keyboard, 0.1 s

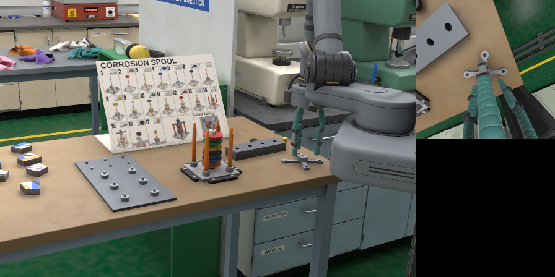R 308 557 1558, 0 100 -1, 74 1 67, 67. Camera 1401, 1 32 95, 100 -3 0

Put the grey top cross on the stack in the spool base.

> f8 x40
